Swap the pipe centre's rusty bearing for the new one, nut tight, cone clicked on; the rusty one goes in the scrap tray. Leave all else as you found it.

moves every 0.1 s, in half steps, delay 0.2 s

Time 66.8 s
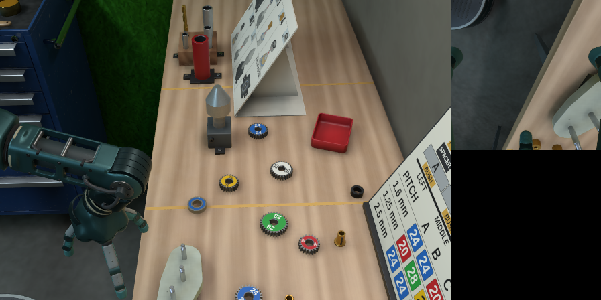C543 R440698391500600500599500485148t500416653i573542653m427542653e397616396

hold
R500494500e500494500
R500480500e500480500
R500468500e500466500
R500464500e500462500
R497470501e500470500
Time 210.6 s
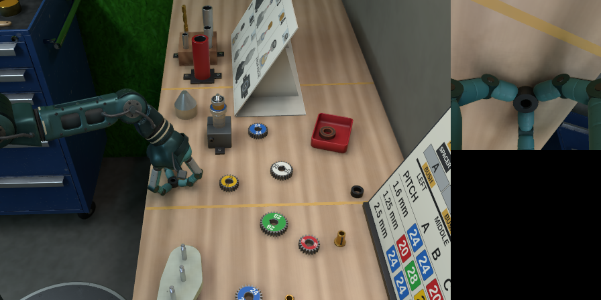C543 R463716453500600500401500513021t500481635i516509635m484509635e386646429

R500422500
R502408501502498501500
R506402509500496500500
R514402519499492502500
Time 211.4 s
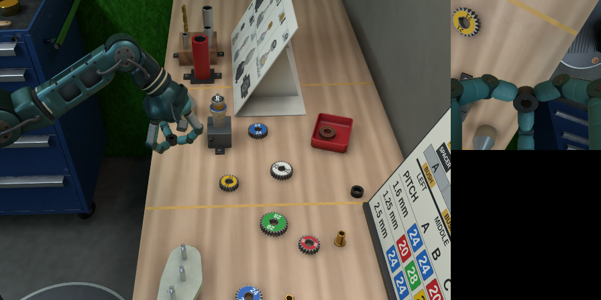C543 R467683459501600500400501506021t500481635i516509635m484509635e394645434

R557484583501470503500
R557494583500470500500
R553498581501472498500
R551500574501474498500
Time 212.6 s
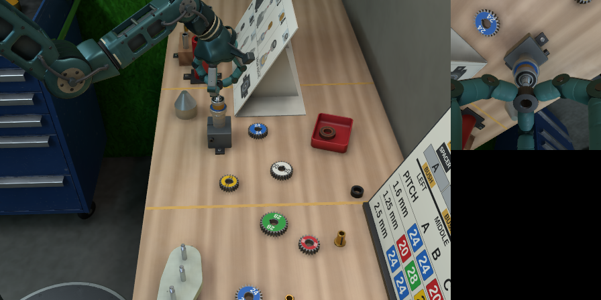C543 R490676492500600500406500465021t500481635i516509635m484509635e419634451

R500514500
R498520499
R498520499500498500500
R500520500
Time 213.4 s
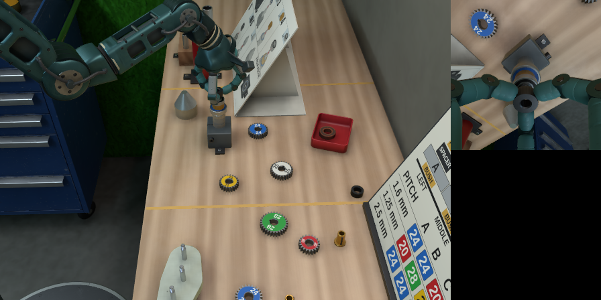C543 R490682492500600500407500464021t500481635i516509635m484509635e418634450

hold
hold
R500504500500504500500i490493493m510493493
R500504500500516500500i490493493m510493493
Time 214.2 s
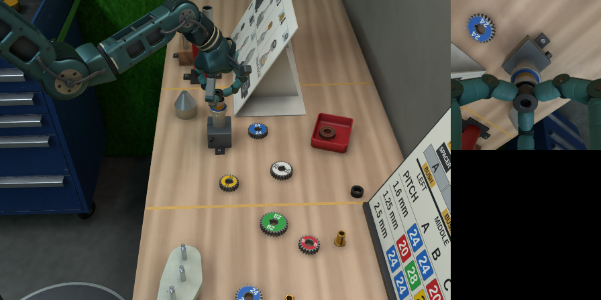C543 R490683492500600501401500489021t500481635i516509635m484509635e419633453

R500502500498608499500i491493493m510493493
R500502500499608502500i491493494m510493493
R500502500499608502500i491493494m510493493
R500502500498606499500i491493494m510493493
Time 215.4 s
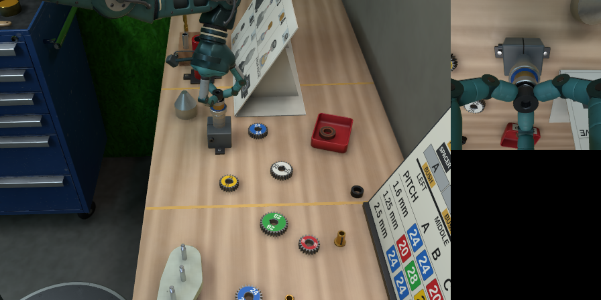C543 R490683492509600505562491578020t500481635i516509635m484509635e445602468

R501500498508606510500t500505498i491492493m510492492
R500500500505606511500i491492493m510492492
R500500500502604511500i491492493m509492493
R500500500501604513500i491492493m509492493
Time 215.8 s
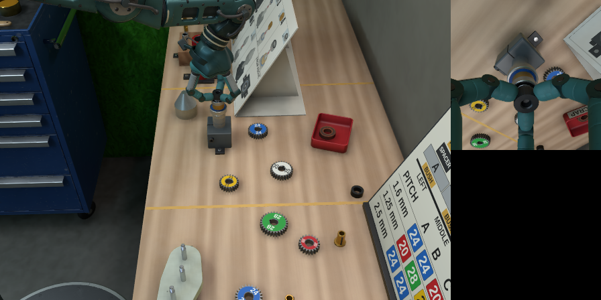C543 R490683492508600504599492510020t500481635i516509635m484509635e448602461

R500500500499606512500i491492493m509492493
R500500500500606507500i491492493m509492493
R498500499501606503500t500506497i491492493m509492493
R498500499502606501500i491492493m509492492
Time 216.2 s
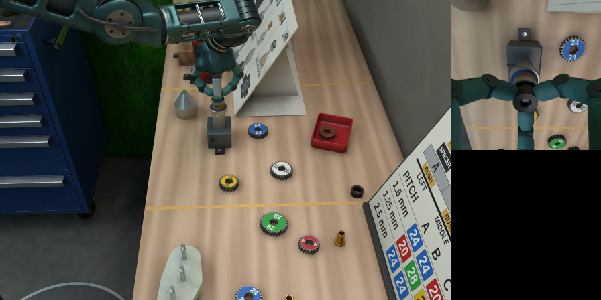C543 R490683492501600500578499437021t500481635i516509635m484509635e443614454

R498500499502606501500i491492493m509492493
R498500499500606500500i491492493m509492493
R500500500500606500500i491492493m509492492
R500500500500604500500i491492493m509492492
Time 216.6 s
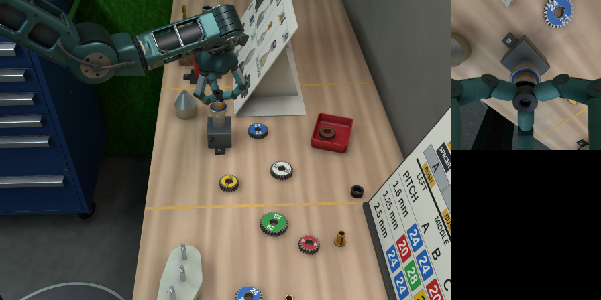C543 R490683492500600500510500401021t500481636i516509635m484509635e430628448

R500500500500606500500i491492493m509492492
R500500500499598497500i491492493m509492492
R500498500501562498500i491492493m509492492
Ri491492493m509492492
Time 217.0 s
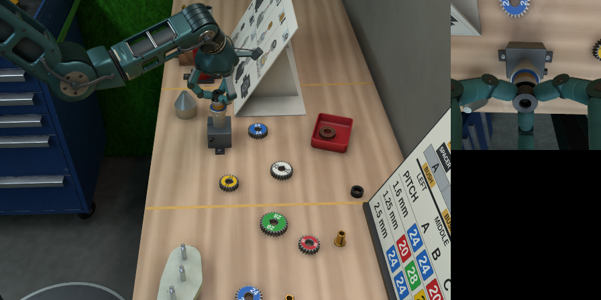C543 R490683492499600500437500422021t500481636i516509635m484509635e420634448

R502498501500504500500i491492493m509492492
Ri491492493m509491492
Ri491492493m509491492
Rt500505497i493494495m507493494
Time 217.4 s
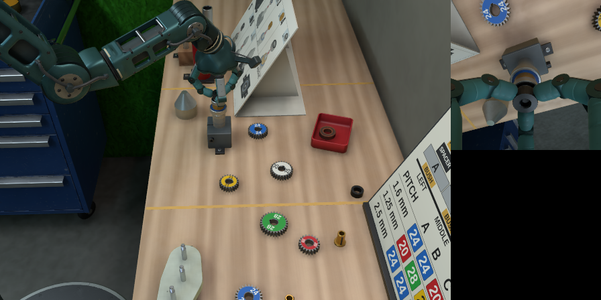C543 R490683492500600500424500435021t500481636i516509635m484509635e419634448

R500498500500496500500t500502499i498498498m503498498
R500498500500486500500t500499500i501500500m499500500
R500500500499450502500t500498500m499501500
R498500499499412502500t500498500i501501500m498501500
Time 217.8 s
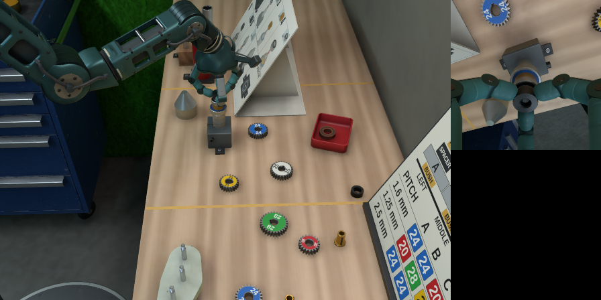C543 R490683492500600500427500432022t500481636i517510636m483510636e420634448

R499500497500394500500t500497500i502501500m498501500
R501500498502392501500t500497500i503502500m497502500
R502500501502390501500t500497500m498501500
R502498501500390500500t500499500
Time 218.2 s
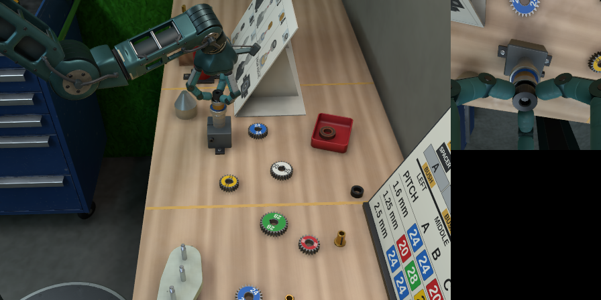C543 R490683491500600499490499401027t500477636i519511636m481511636e428630448

R502498501500392500500m499501500
R502498501501392498500
R500498500502392497500m499501501
R500500500502390494500i501501501
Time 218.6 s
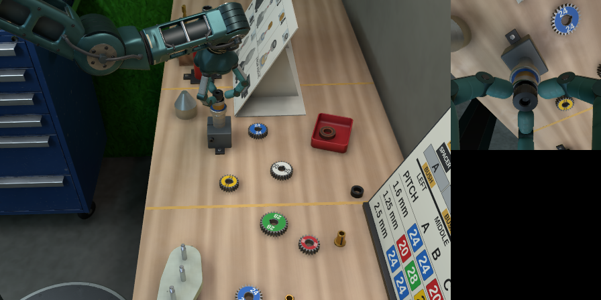C543 R490683492501600500565499424031t500476636i520512636m479512636e441617452

R499500502501392488500t500499501
R499498502500392486500
R497500501498392489500
R499498502495392489500
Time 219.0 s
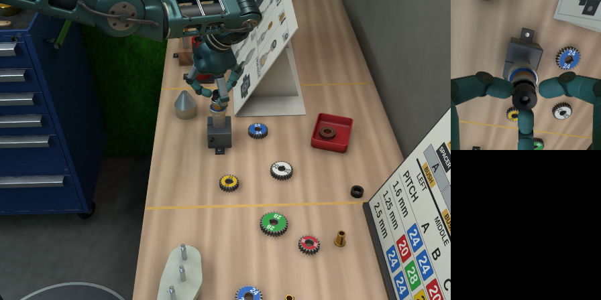C543 R491683492507600504600493494032t500475637i521512637m479512637e448604460

R499498502493392493500
R497500501489392495500
R500498500488392499500
R498502499486392503500
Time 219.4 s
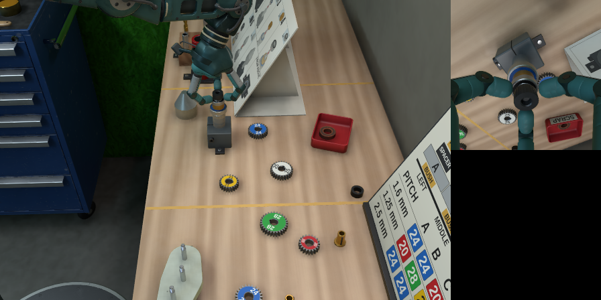C543 R491683492509599506572489568033t500475637i521512637m479512637e446601467

R500498500488392504500
R497500501488392506500
R497500501492392504500
R500500500495392504500
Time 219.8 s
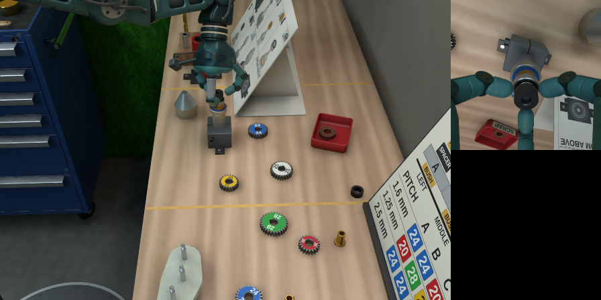C543 R490683492502600502500498600033t500475637i521512637m479512637e438609470

R498502499497392501500
R498500499500392500500
R497500498500392500500
R499498497500398500500
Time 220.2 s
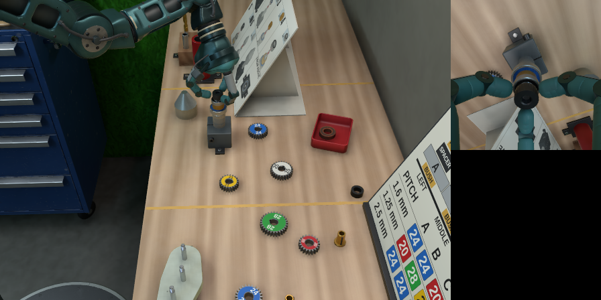C543 R490683492500600500428499569033t500475637i521512637m479512637e426624463

R501500498499436497500
R501500498499478497500
R500500500500496500500
hold
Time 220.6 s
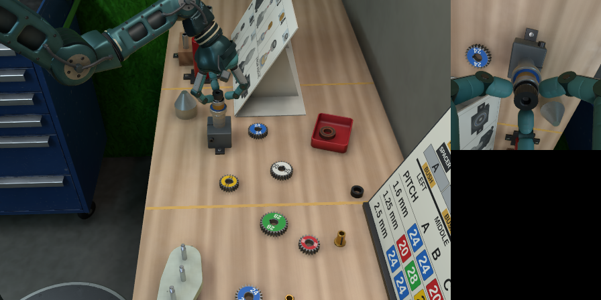C543 R490682492501600500404501528033t500475637i521512637m479512637e421631457

hold
R500500500500502500500t500503500i497498500m503498500
Rt500506500i495497500m505497500
hold
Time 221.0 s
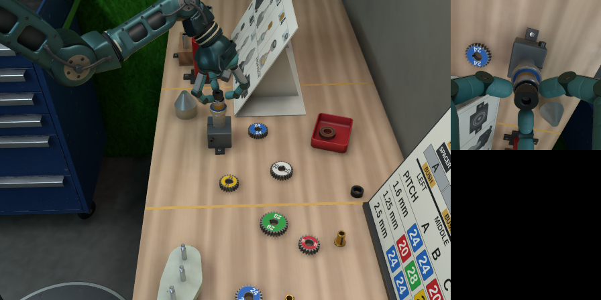C543 R490682492500600500404500528032t500476637i521512637m479512637e421631457

Rt500504500i495497500m505497500
R500502500500504500500t500503500i495497500m500500499
R500502500500514500500t500500498i497498497m503498497
R500502500501550503500t500504496i493496494m508495494
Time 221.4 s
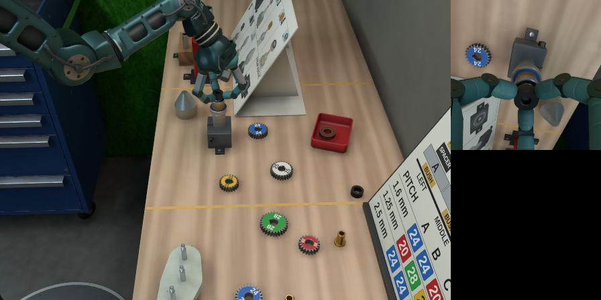C543 R490682492500600500404500529022t500481637i517510638m483510637e421630457

R500502500501588503500t500506495i490494492m512493493
R502500501500606500500t500506497i492495495m510494495
R502498501498608499500t500506497i491495494m510494494
R500498500501608498500t500506496i490494493m511494493
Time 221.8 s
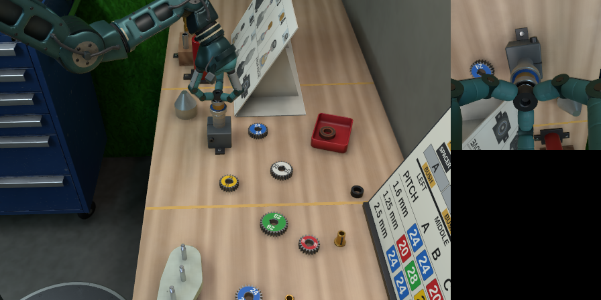C543 R490683492499600501434499575020t500481635i516509636m484509636e427623463

R500498500504608498500t500507495i489494492m511493492
R503498499505608496500
R501498498507608493500t500507496
R501498498510610492500
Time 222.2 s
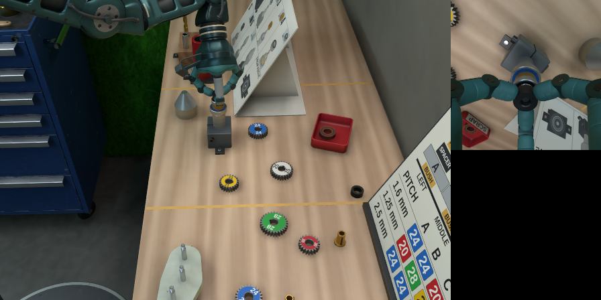C543 R490683492502600502507498600020t500481635i516509636m484509636e439608470

R501498498512610496500
R501498498513608499500
R503498499512608504500
R503500499510608507500
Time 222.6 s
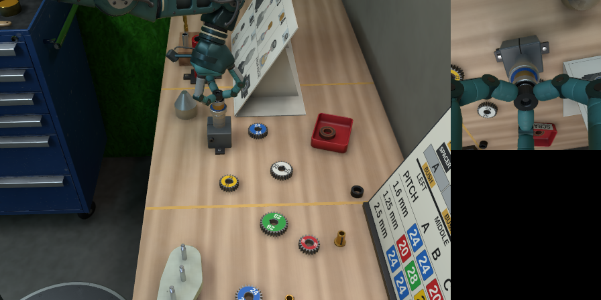C543 R490683492509599505577490563020t500481635i516509636m484509636e446601467

R503500499506610509500
R501500498502610511500
R501500498502608511500
R501500498500608510500
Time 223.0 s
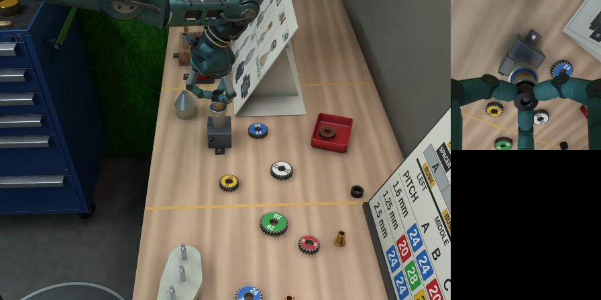C543 R490683492505600502599495487020t500481635i516509636m484509636e449602461

R501500498500610507500
R501500498501610503500
R499500497501610498500
R498500499501608498500
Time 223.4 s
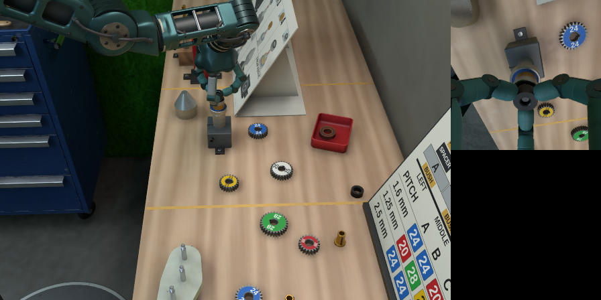C543 R490683492499600499560500420020t500481636i516509636m484509636e441617452

R498500499501608498500
R498500499501610498500
R498500499499610497500
R498500499499610497500
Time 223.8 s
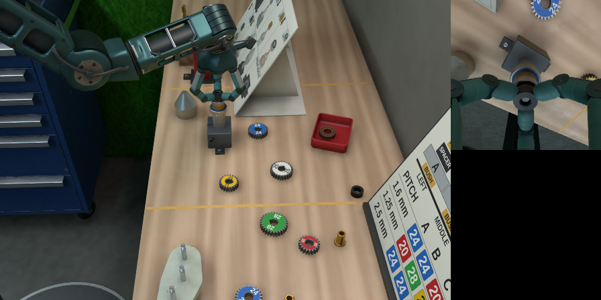C543 R490683492498600499483499401020t500481636i516509636m484509636e428629448

R498498499501602496500
R500498500501564496500
R500498500501524496500
hold
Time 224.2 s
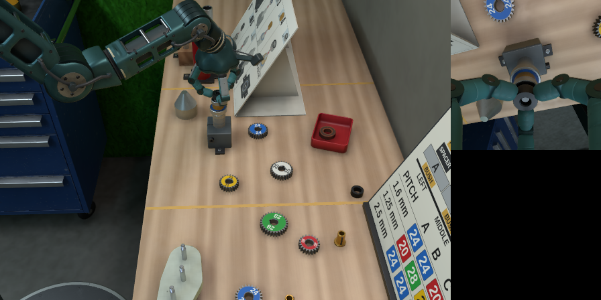C543 R490683492499600500425499434020t500481635i516509636m484509636e420634448

hold
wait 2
R500498500500500500500
hold
R500496500m511492492
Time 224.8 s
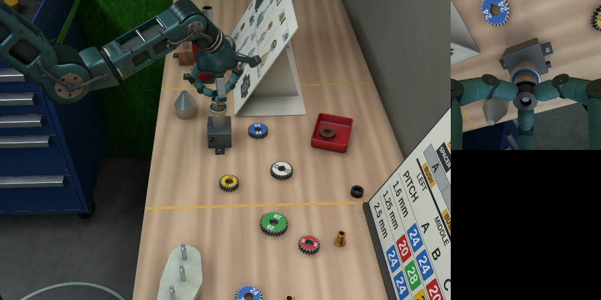C543 R490683492500600500424500435020t500481636i516509636m484509636e420634448

hold
Rm511492492
Rm511492492
R500496500500498500500t500503498i494496497m506496496
R500496500500494500500t500500499i499500500m501500500
R500498500500470500500t500499500i501500500m499500500
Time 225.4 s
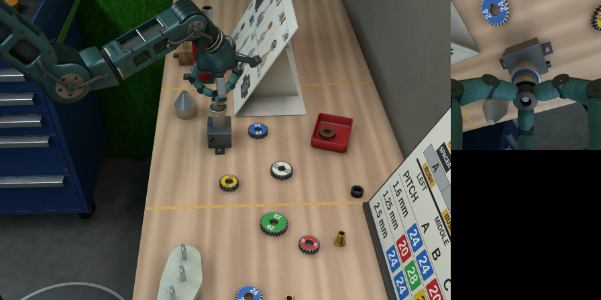C543 R490683492500600500424500434020t500481636i516509636m484509636e420634448

R498498499500430500500t500498500i501501500m499501500
R498500499500402500500t500498500i502501499m498501499
R501500498500394500500t500497500i502501499m497501500
R503500499500392500500t500497500i503502499m497502500
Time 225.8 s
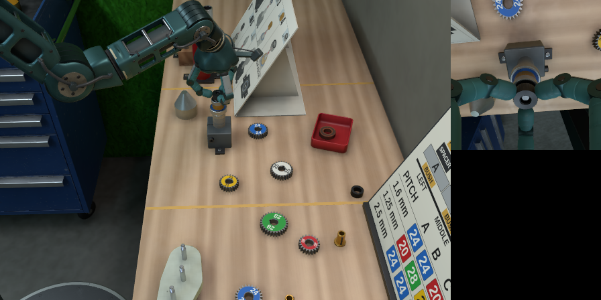C543 R490682492500600499460499408025t500479636i518510637m482510636e424632447

R502500501502392501500
R500500500502394501500i502501500
R500500500501394498500
R502500501501392498500
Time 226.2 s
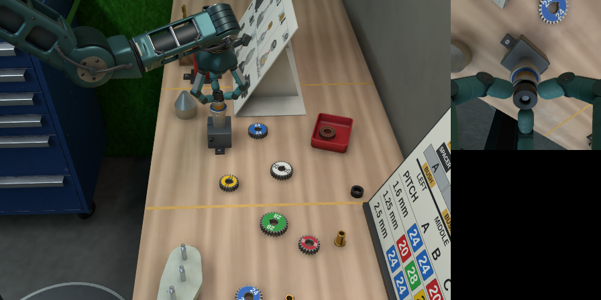C543 R490683492500600500538500408031t500476636i520512636m480512636e436623450

R502498501501392496500i501500501
R499498502501392491500m499500500
R497500501502394490500
R497500501501394488500
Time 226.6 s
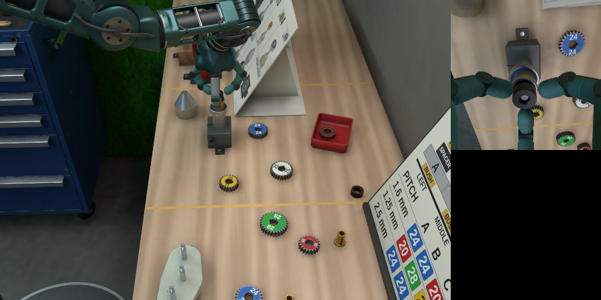C543 R491683492504600502593497463032t500476636i521512636m479512636e447608457

R499498502496394488500
R499500502495392489500
R500500500493394493500
R498500499488394496500
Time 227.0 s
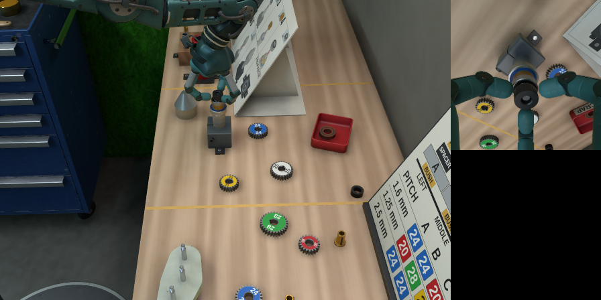C543 R491682492509599506591489541032t500476636i521512637m479512636e447601465

R499500502487392501500
R499500502488392504500
R500500500489392505500
R500500500489394505500
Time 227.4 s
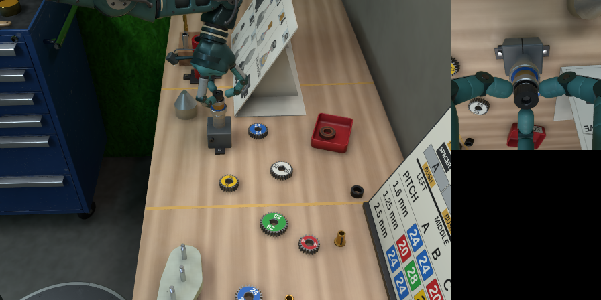C543 R490683492505600504534494594032t500476636i521512637m479512636e442604470

R500500500492394504500
R498500499496394502500
R497500498499392502500
R498500499500392500500
